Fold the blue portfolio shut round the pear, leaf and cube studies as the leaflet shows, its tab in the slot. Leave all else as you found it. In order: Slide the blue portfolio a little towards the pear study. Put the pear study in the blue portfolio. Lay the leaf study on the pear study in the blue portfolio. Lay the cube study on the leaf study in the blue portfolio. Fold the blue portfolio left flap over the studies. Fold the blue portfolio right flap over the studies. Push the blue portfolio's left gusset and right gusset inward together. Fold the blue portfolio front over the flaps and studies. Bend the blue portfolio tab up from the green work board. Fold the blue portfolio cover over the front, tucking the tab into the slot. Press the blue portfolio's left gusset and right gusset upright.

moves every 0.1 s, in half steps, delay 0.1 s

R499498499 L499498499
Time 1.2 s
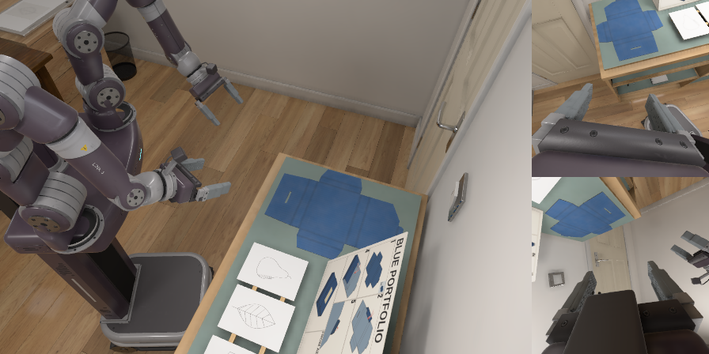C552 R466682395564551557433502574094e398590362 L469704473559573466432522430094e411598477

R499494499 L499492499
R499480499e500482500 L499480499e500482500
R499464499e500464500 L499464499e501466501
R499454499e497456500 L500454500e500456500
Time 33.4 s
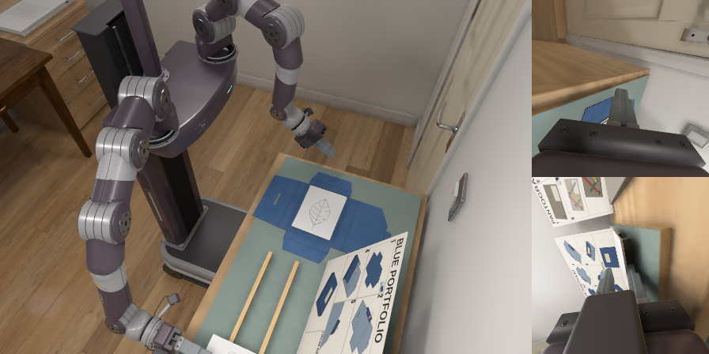C552 R462743303591519462482598508011e412669355 L551737455572561468556421475000e509632475

R500492506500498500500
R507464519500488503500
R516436534498478504500
R534442562498472504500
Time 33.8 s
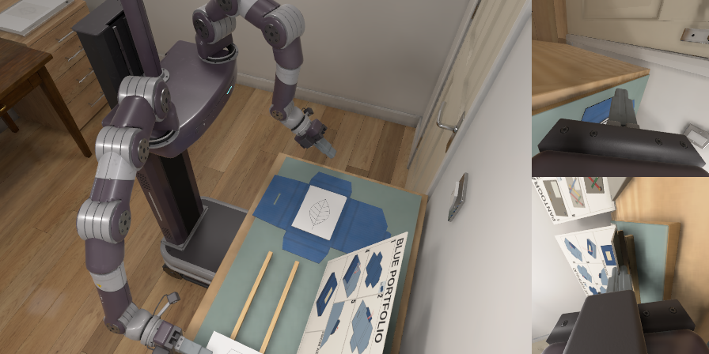C552 R463740304592519466482598507002e412666355 L551737455572561468556421475000e509632475

R547466588500466503500
R552482599499464501500
R554490601497464503500
R554492601497464503500
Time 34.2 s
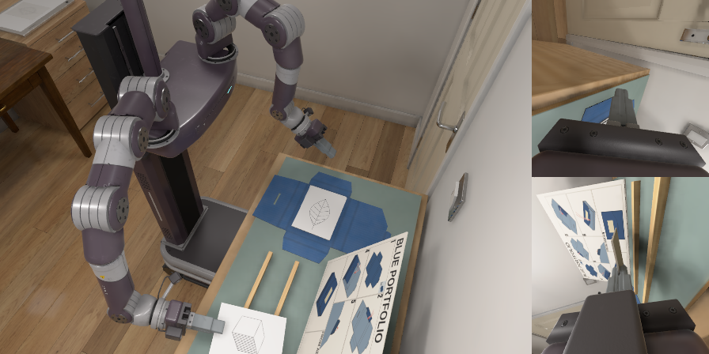C552 R472732321597522487478598501002e417655353 L551737456572561468556421475000e509632475

R554494603500464503500
R552494602500464503500
R552492602500464503500
R550492599499466501500
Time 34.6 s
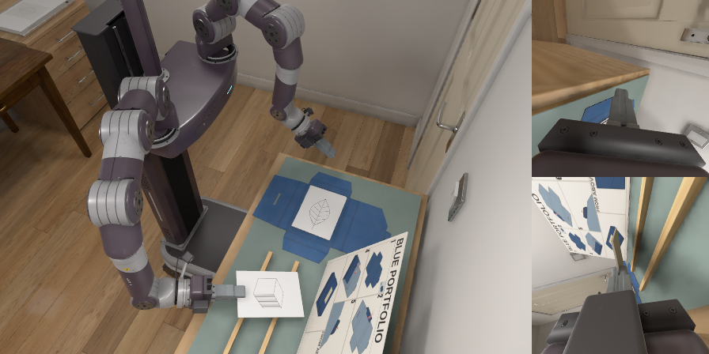C552 R484731342596525512476597494002e426650354 L551737455572561468556421475000e509632475

R549494602497466503500
R551494600497464503500
R551494598500464503500
R551494589500464503500
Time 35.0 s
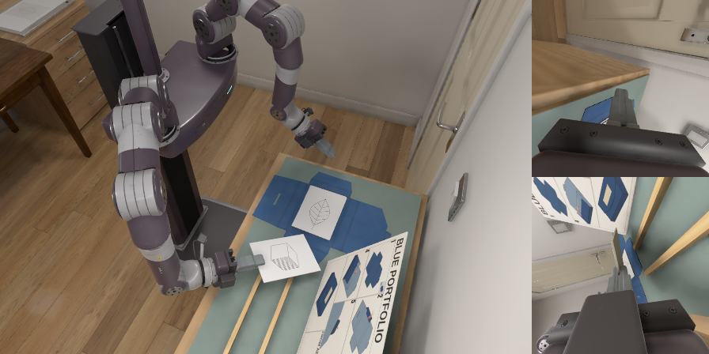C552 R495730363590527535476596487002e439646356 L551737455572561468556421475000e509632475

R553494579498464504500
R556496568497464503500
R556498560499464501500
R555498552500464503500
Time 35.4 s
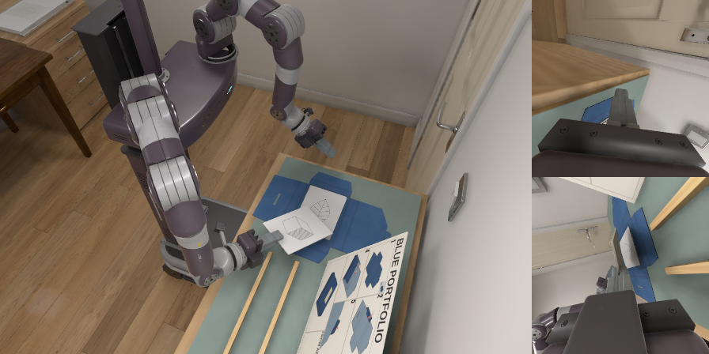C552 R507729380577530557478595480002e455645361 L551737455572561468556421475000e508632475

R555498547498464504500
R555498544498464504500
R554498543498466504500
R555498541499466501500
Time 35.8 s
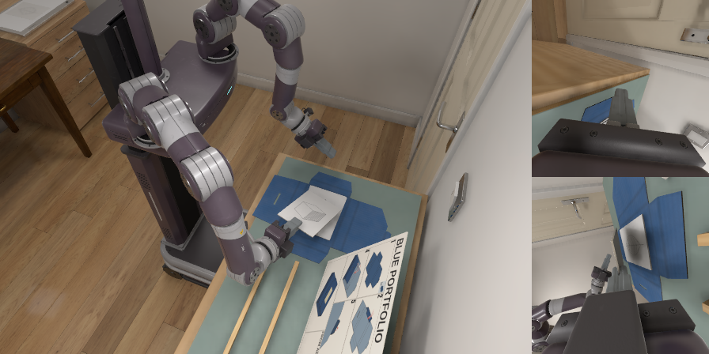C552 R519730390557532576481595473002e469647368 L551737455572561468556421475000e508632475

R553498538499470501500
R532498525499482501500
hold
hold
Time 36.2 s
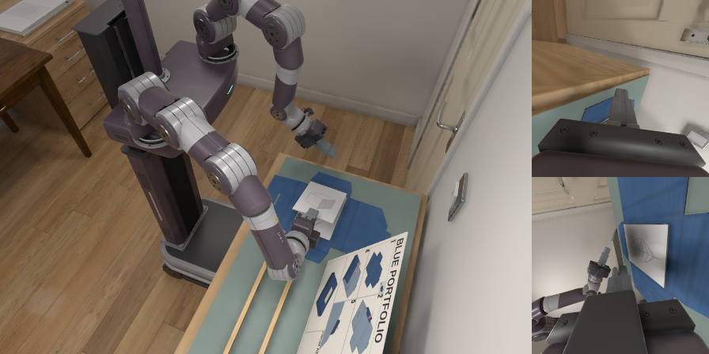C552 R530730397539534586485594469002e478653375 L551737456572561468556421475000e508632475

hold
hold
R500498503
R500504503
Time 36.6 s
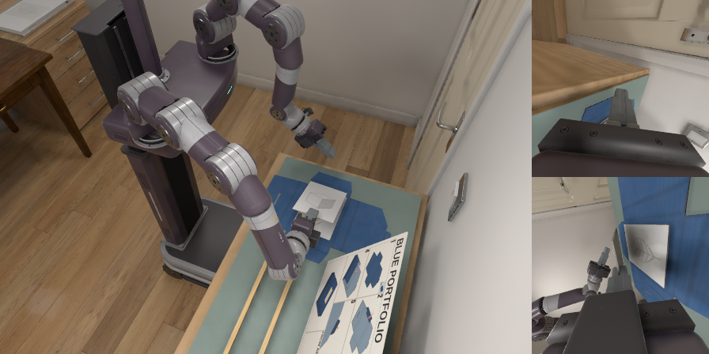C552 R530730397539534585486594469002e478653375 L551737455572561468556421475000e508632475

R500514500
R501522499
R500526500
R500520500500500500524 L496516490
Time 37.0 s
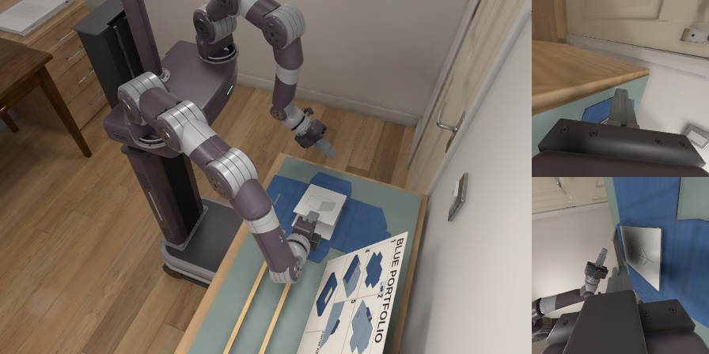C552 R530734397539534586486594469002e478657375 L551737456572561468556421475000e508632475

L490546469500502500500
R497506500494500503500 L488552464
R497514497481500507500 L493536481
R496520496474500511500 L497520497
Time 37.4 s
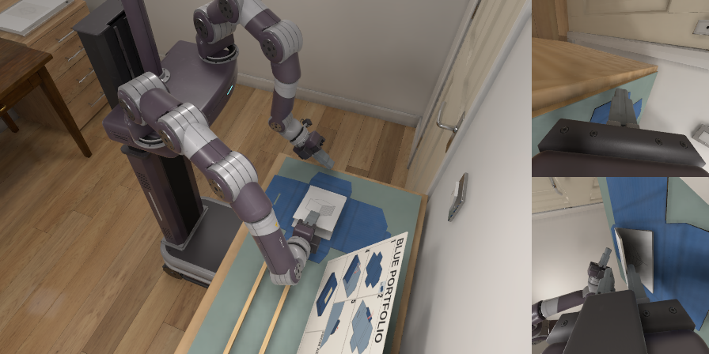C552 R530737396538538584484593466026e478660375 L550746450572561468556421475000e507640470

R494520497471500513500 L498512504
R493520496471500513500 L498508504
R495522494471500513500 L499504501
R493516490477500511500 L499504501
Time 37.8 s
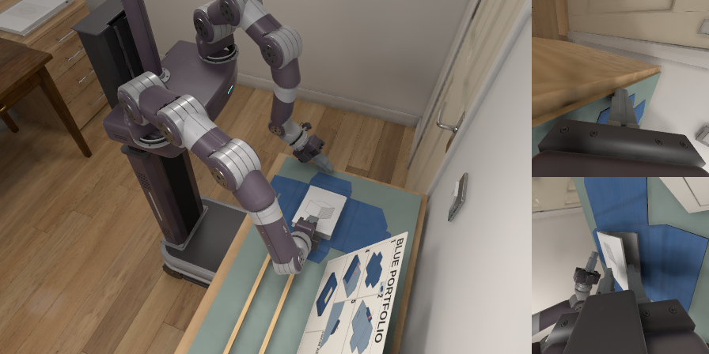C552 R529742395534557575476582448026e480652377 L549749450572561468556421475000e507644470

R492506486489500505500
R491500481
R491498479
R492486483500500500474
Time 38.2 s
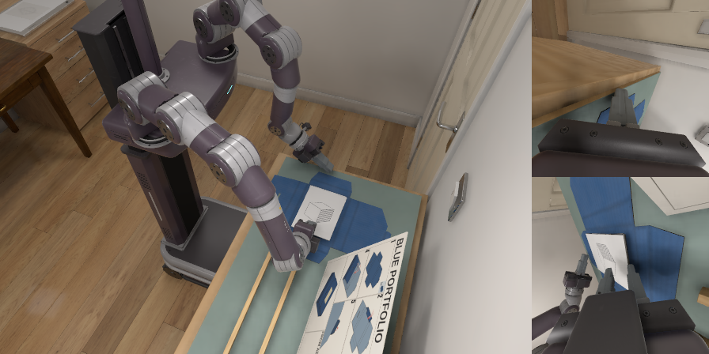C552 R528743391532564570473577442026e480649377 L549749450572561467556421475000e507644470

R493468490
R491466503500508500500
R485484519501522499500
R478496529501530499500
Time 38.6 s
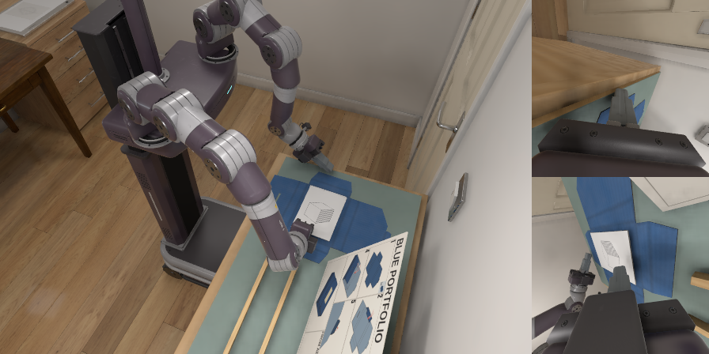C552 R526738390535564568471577443000e478644376 L549749450572561467555421475000e507644470

R475500532501534499500
R475502532501534499500
R477502530503534497500
R477502530503534497500
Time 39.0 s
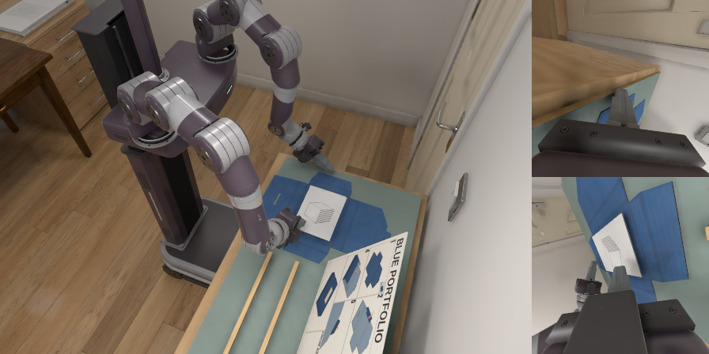C552 R521739396552563558459578453000e476637377 L549749450572561467555421475000e507644470

R475502532501534499500
R477502530501534499500
R475502529501534499500
R478514523501534499500
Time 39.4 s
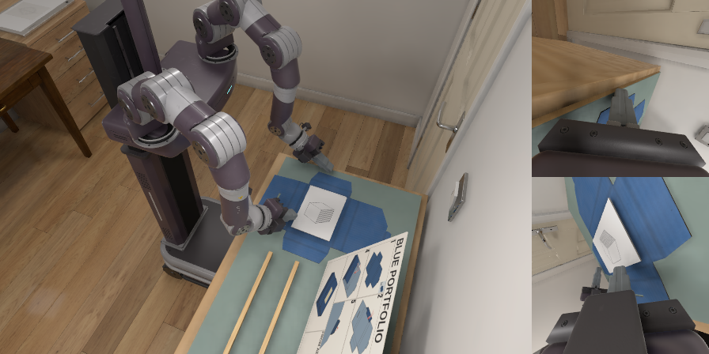C552 R515740403566561543449579466000e474635379 L549749450572561467555421475000e507644470

R484532518501534499500e520542503 Le499502501
R488536511501526499500
R493530504500514500500
R499520501500504500500
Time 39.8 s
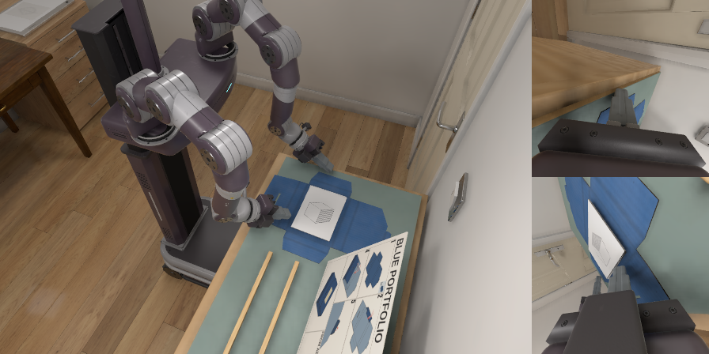C552 R512746406574560529444580479000e476642380 L549749450572561467556421475000e507644470

R501510501
R499508501
hold
R499506501
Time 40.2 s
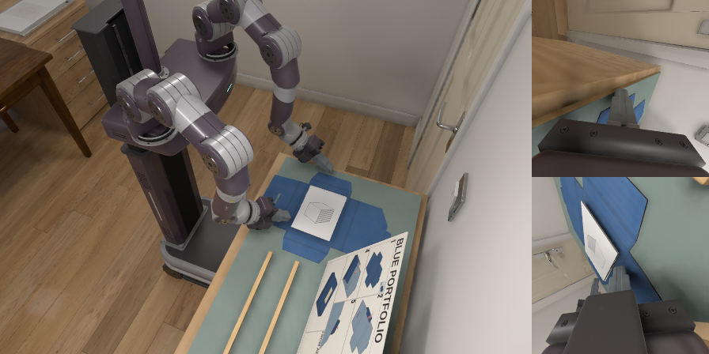C552 R512748406575560528444580479000e477646380 L549749450572561467555421475000e507644470

hold
hold
L496502493
L493500484
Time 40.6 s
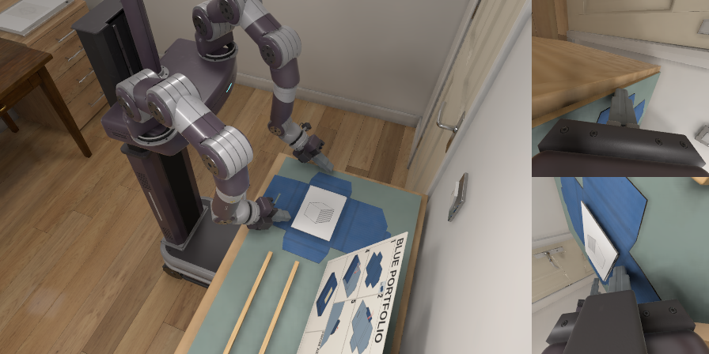C552 R512748406575559528444580479000e477646380 L549749450572561467556421475000e507644470

L493500481
L496498484
L497498491
hold
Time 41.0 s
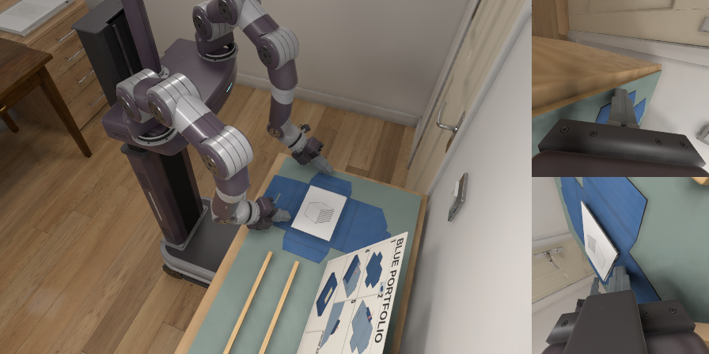C552 R512748406575560528444580479000e477646380 L548749448572561468556421475000e505644468

hold
L499498496
L500498497
L500492497
L500484497
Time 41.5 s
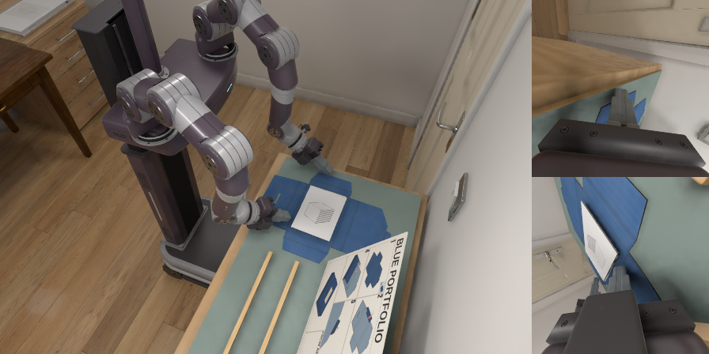C552 R512748406575560528444580479000e477646380 L548749448572561468556421475000e505644468

L499480496
R499504501 L497482494
L496482493
L496480493
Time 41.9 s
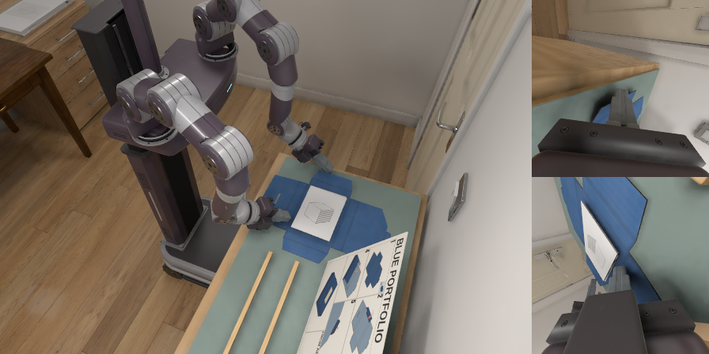C552 R512748406575559528444580479000e477646380 L548745447572562468556421475000e505640468

L495478489
L493476487
L493476484
L492480483
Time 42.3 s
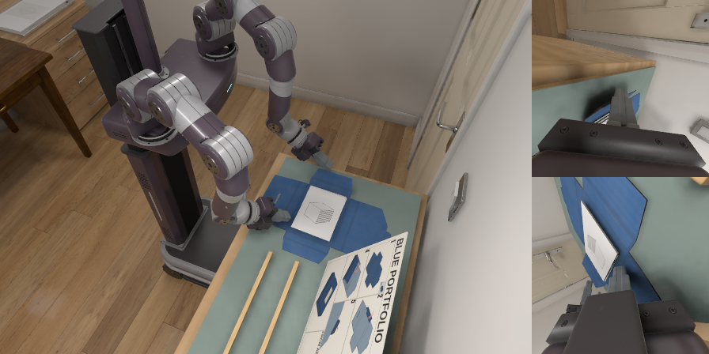C552 R512748406575560528444580479000e477646380 L548741445572562468556421475000e503636468

L493486487
hold
hold
hold
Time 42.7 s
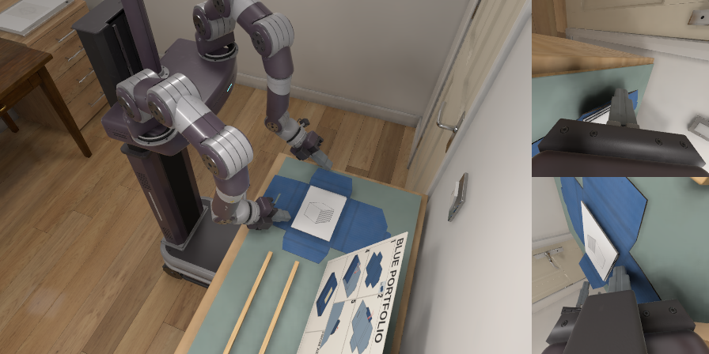C552 R512748406575560528444580479000e477646380 L547738444572561468556421475000e501633467

L491494481
L484492466
L480500456
L481512457
L485520464
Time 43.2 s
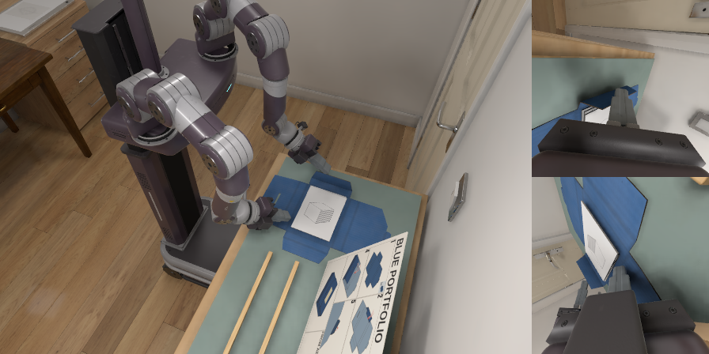C552 R512748406575560528444580479000e477646380 L544738438572561468556421475000e498633463

L487526471
L491526481
L496522496
L505510517
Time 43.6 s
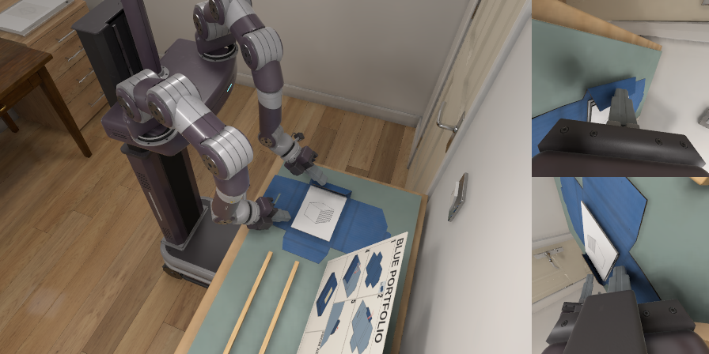C552 R512748406575559528444580479000e477646380 L542743431572561468556421475000e495639459

L513502537
L518504549
L520512547
L512518527
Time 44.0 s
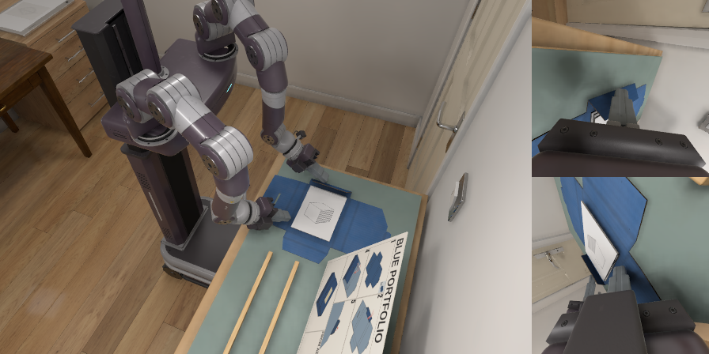C552 R512748406575559528444580479000e477646380 L544745438572561467556421475000e499640462

L503516506
L495508494
L493500490
L495496491
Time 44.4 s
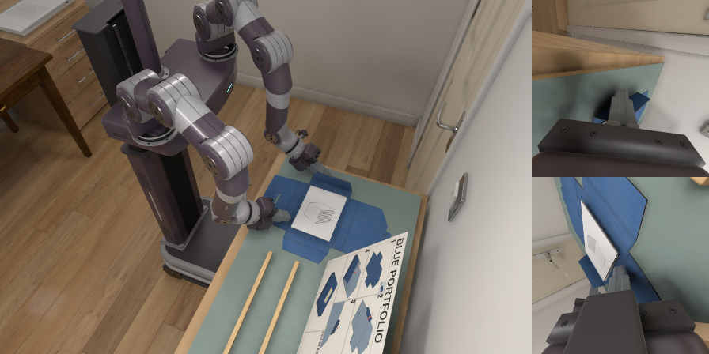C552 R512748406575559528444580479000e477646380 L545748440572561467556421475000e501643464

L497490494
L497486494
L496486493
L495486489
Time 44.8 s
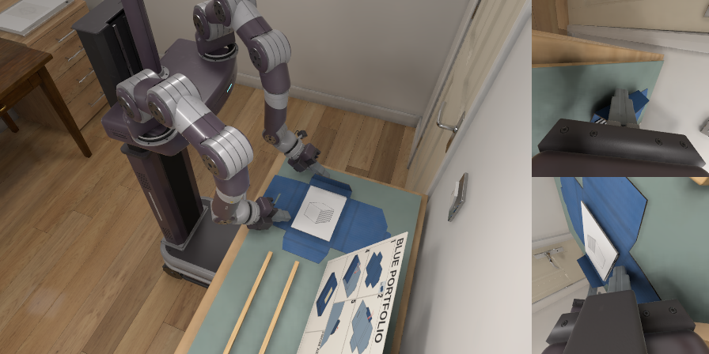C552 R512748406575559528444580479000e477646380 L545747439572562468556421475000e499642463

L492486486
L488490476
L485496467
L484504463
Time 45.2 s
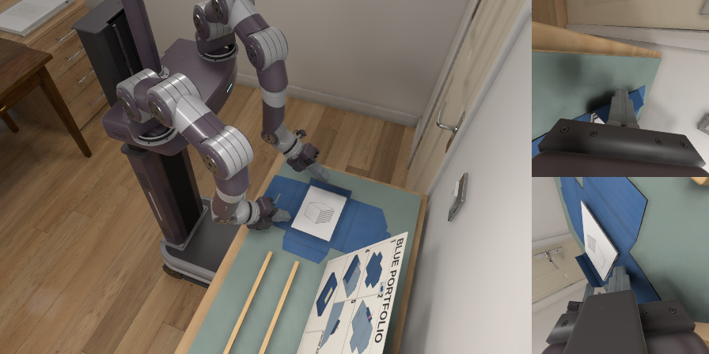C552 R512748406575560528444580479000e477646380 L543744436572561468556421475000e497639461

L485508467
L491506481
R500502503 L497500494
R500490503 L505492514
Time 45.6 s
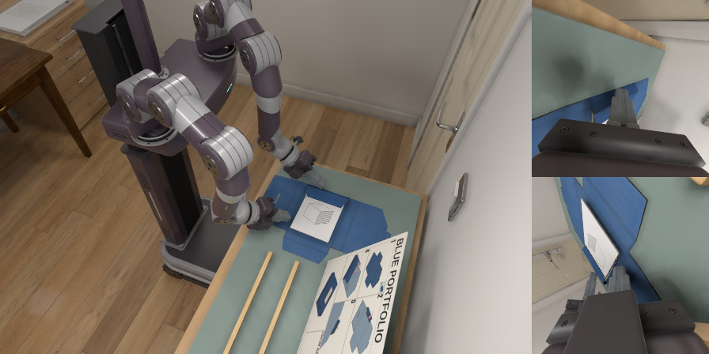C552 R512748406575559528444580479000e477646380 L541745430572561468556421475000e494641458

R499478499499502501500 L513486534
R499474476499514501500 L518484549
R501480455500528500500 L516482549499502501500
R500486445500534500500 L488486536500514500500
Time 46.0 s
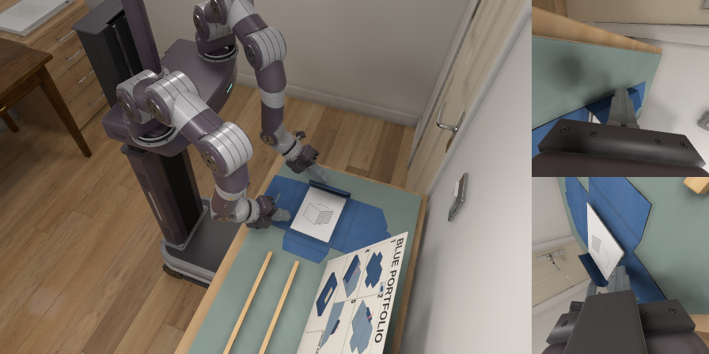C552 R512745403576560524443580481000e476642380 L543743436572562467556421475000e497638462

R499488441500534500500 L457494521499528499500
R499486441500534500500 L443498515499534499500
R499486441499534501500 L442498514499534499500
R499486441499536501500 L445498511499534499500
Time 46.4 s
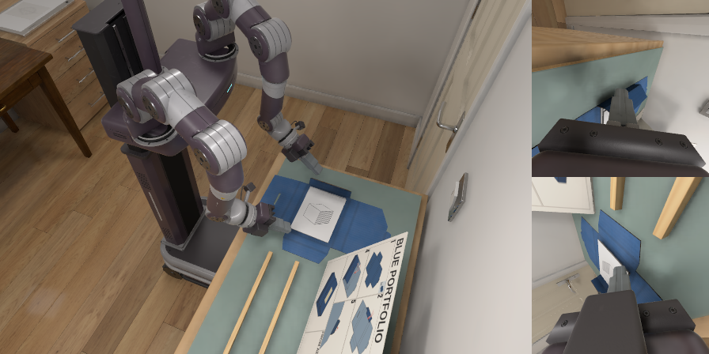C552 R512742390580560505440580497000e473639378 L537741441565561455551421466000e500636467

R497488442499536501500 L447498506500536500500
R497490445500534500500 L458500490500536500500
R499494446500536500500 L470498471497536500500
R501516460499536501500 L480498450497536500500
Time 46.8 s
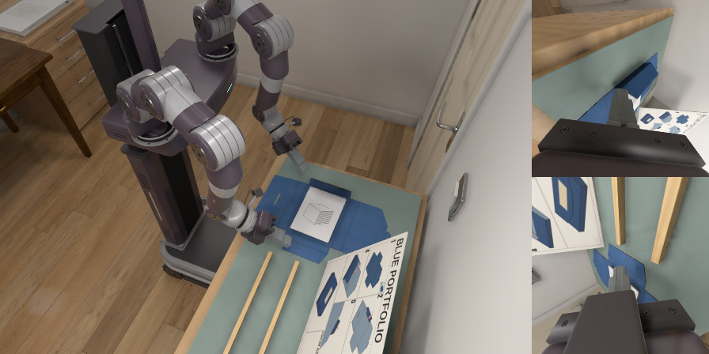C552 R512740377578561485440579513000e473636379 L526741442552561440540421454000e502637470

R503538477499532501500 L489502439499536499500
R500538492499520501500 L492520445500536500500
R499526501 L494534459500532500500
R498516504 L496532479500520500500
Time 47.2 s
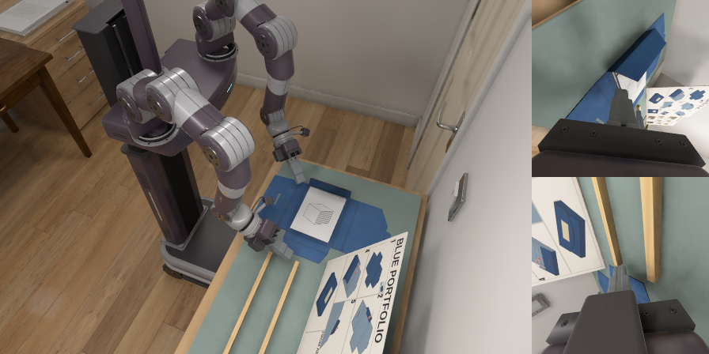C552 R512746371572562468444579525000e478642382 L523742430535560428526420446000e504638471

R497510503 L497522494
R497506503 L497514500
L499510501
R498504504 L501506501
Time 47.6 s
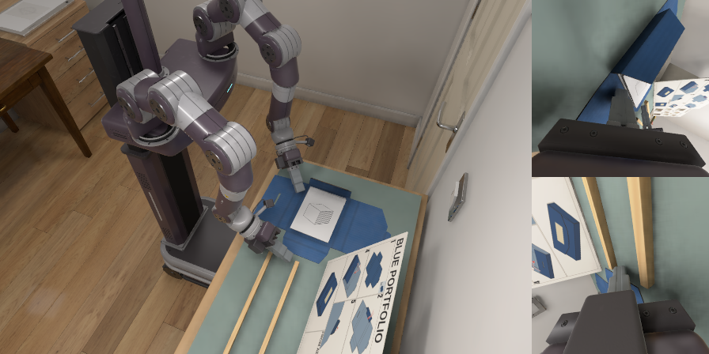C552 R512749371572561467444579525000e478645382 L522748427528560425521420444000e506644471

L501508501
hold
hold
R503502511
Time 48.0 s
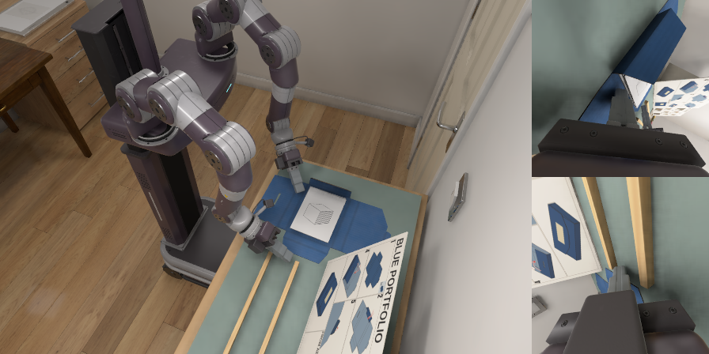C552 R512749371572561467445579525000e478645382 L522748427528560425521420444000e507645471

R505500517
R508498520
R508498514
hold
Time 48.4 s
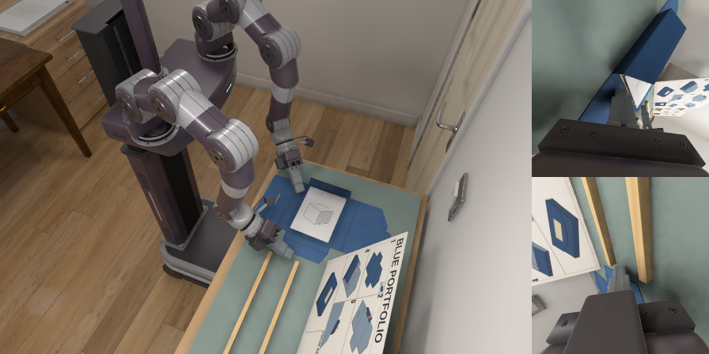C552 R513749373572561467444579525000e480645385 L522748427528560425521420444000e507645471

R504498510
hold
hold
R500498508
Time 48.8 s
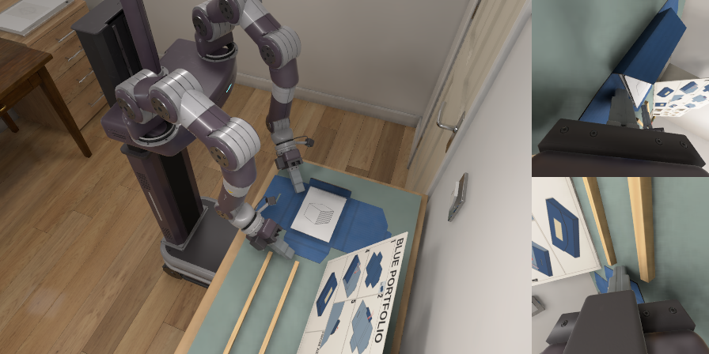C552 R513749373571561466444579525000e480645385 L522748427529560425521420444000e507645471

R500496506
R500492506
R500486508
R500482508
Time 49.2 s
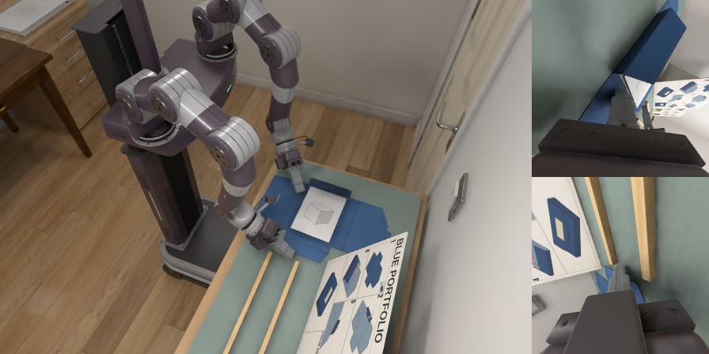C552 R513748373572561467444579525000e480644385 L522748427529560425521420444000e507645471

R501482510
R503482511
R503482511
R502480514
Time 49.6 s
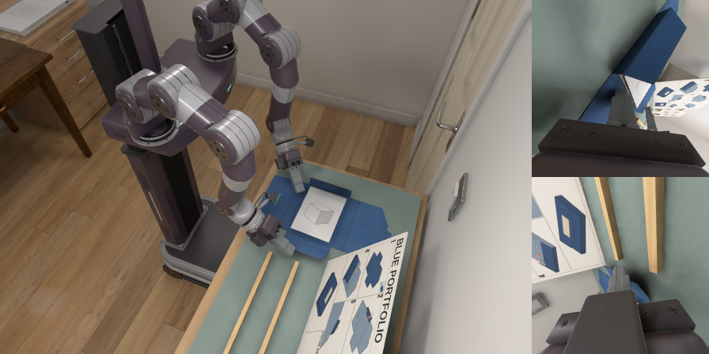C552 R514744374572561467444579525000e480640386 L522748427529560425521420444000e507645471

R505478517
R505478520
R505480520
R504488516
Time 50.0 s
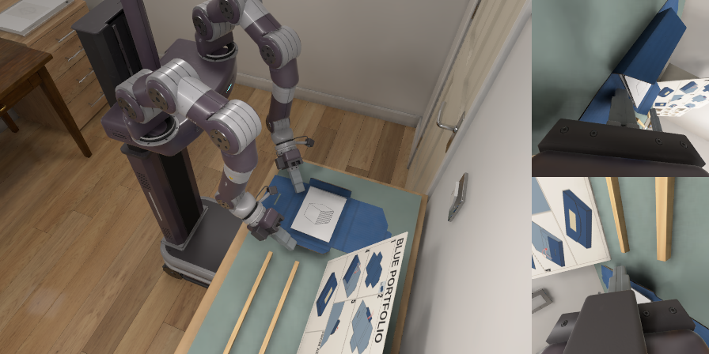C552 R515739376572561467444579525000e481636389 L522748427529560425521420444000e507645471

hold
hold
hold
R508496523
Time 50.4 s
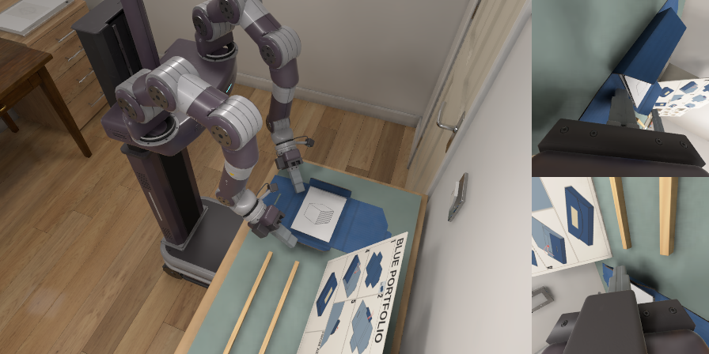C552 R515738377572561467444579525000e482634390 L522748427529560425521420444000e507645471

R514492539
R518502549
R520512544
R517520539
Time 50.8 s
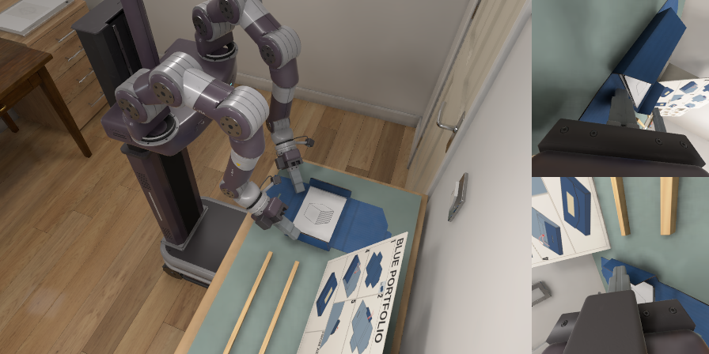C552 R518738384572561467444579525000e485634396 L522748427529560425521420444000e507645471

R515526530
R508526520
R503522509
R493512487
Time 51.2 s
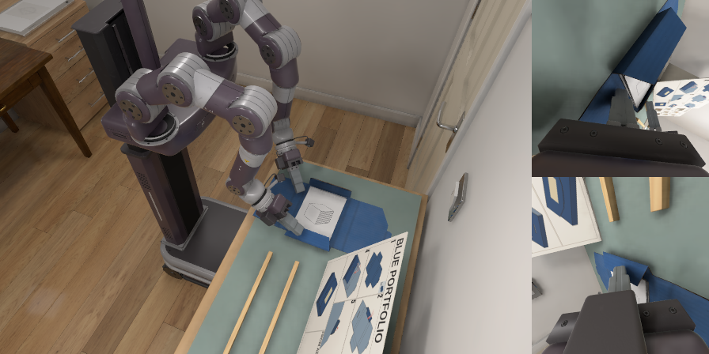C552 R521743389572561467444579525000e490639403 L522748427528560425521420444000e507645471

R483502467
R477506455
R477514455
R487516474
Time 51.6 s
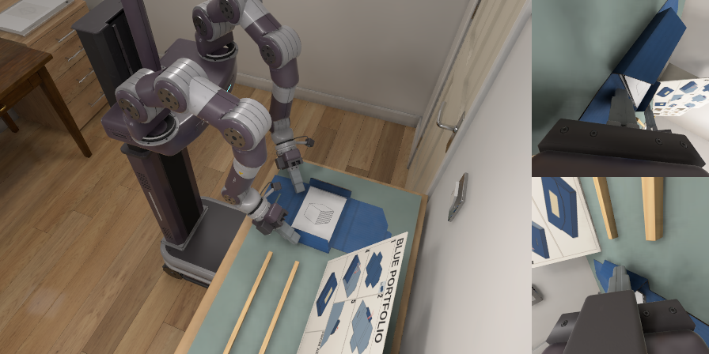C552 R517745382572562468444579525000e486641396 L522748427528560425521420444000e507645471

R496514496
R504508510
R505502514
R504496510
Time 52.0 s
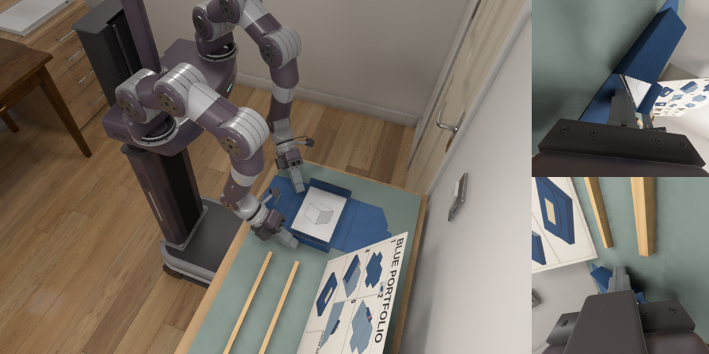C552 R517748381572562468444579525000e485644392 L522748427528560425521420444000e507645471

R503490509
R503486509
R504486510
R505486514
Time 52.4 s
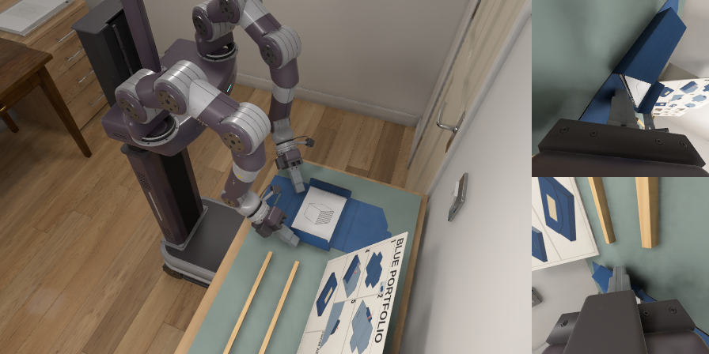C552 R517746382572562467444579525000e486643394 L522748427528560425521420444000e507645471

R507486519
R511490526
R513494532
R516502537
